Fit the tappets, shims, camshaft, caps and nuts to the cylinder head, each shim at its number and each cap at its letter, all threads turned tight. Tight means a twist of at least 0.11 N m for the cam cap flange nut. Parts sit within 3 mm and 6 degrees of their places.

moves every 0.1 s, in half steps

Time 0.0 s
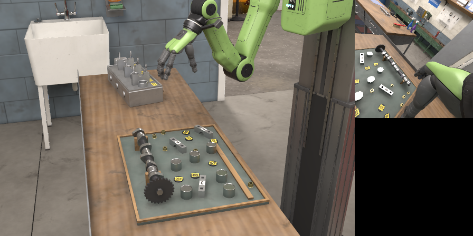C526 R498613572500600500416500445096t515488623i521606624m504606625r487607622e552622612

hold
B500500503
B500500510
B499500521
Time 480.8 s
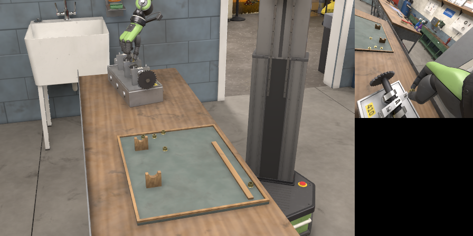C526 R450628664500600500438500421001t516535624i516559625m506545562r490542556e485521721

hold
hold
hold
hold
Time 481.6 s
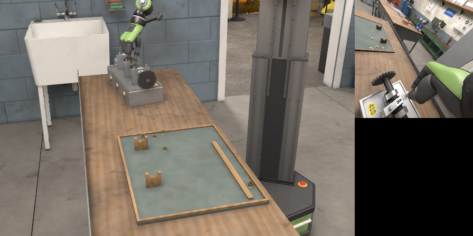C526 R451628664501600500439501421001t516536624i516559626m507545562r489543556e485521722

hold
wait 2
R501506498e500506500
R500516500t500510497i502488496e500516500
R500524500e500524500
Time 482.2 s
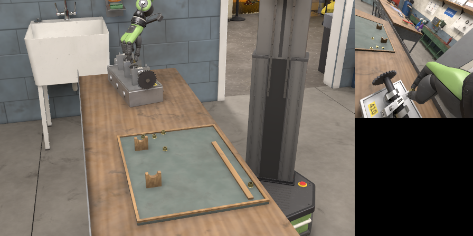C526 R451630664501600500439501421001t516536624i516559626m507545562r489543556e485523722

R500518500e500518500
hold
hold
hold
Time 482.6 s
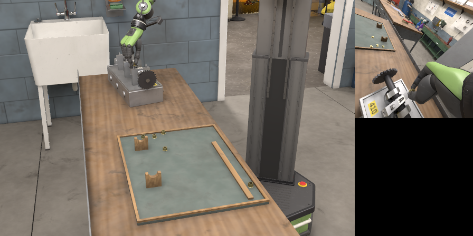C526 R451632664501600500439501421001t516536624i516559626m507545562r489543556e485525722

R500502500
R500512500e500512500
R500518500e500518500
R500516500e500516500
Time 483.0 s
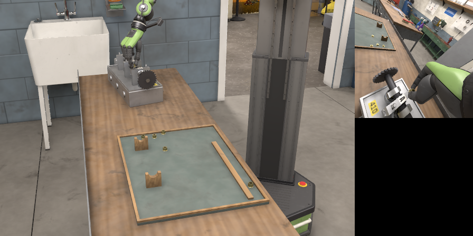C526 R451634664501600500439501421001t516536624i516559626m507545562r489543556e485527722

R501506498
hold
hold
hold
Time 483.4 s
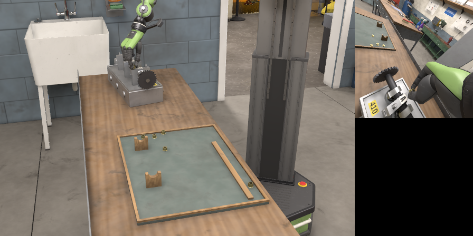C526 R451635663501600500439501421001t516536624i516559625m507545562r489543556e485528722

Rt500503499i500497499m500500501r500500501
Rt500496500i500504500m500500502r500499502
Rt499495500i501505500m500500503r500499503
Rt495497500i505503500
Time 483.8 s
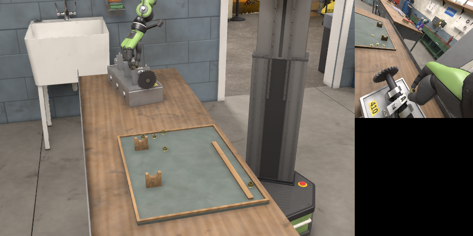C526 R451635663501600500439501421007t515532624i516562625m507545565r489542558e485528722

Rt491501500i509499500m500499503r500500502
Rt489505500i510496500
Rt493506500i507494500r500500502
Rt499507499i502493499m500500501
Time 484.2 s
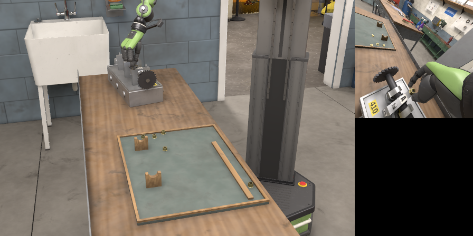C526 R451635664501600500439501421000t504536624i527558626m507544567r489542560e485528722

Rt505508499i497491498
Rt507509499i495491498m500500501
Rt508506500i496495499
Rm500500501
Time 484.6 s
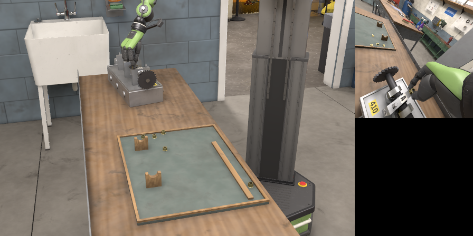C526 R451635664501600500439501421000t506538625i524554625m507544568r489542561e485528722

Rt508506499i497496498r500500501
Rt508506498i497496498
Rt509507498i496496498
Rt509507497
